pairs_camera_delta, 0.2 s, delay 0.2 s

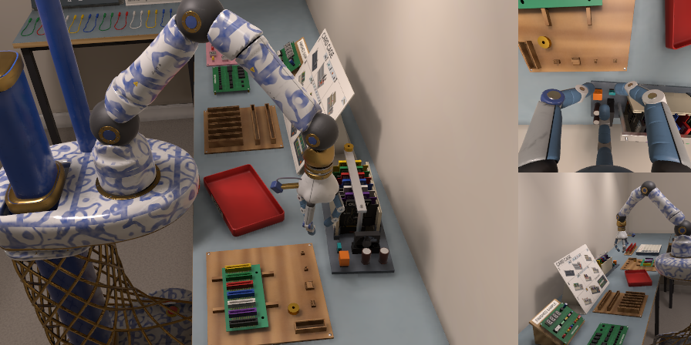R 131 114 1237, 3 78 62, 43 -57 70, 35, tips 0 -26 147, 22 13 147, -22 13 146. Base. Camera 1003, -3 -78 -63

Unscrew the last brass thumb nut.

position x=+37 y=-83 z=+59 rotation rx=+0.2 ry=+12.4 rz=+10.1 grip=+1 thumb thumb_x=+0 thumb_y=+0 thumb_z=+0 index index_x=+0 index_y=+0 index_z=+0 middle middle_x=+0 middle_y=+0 middle_z=+0 | base forward=+0 left=+0 turn_left=+0.0
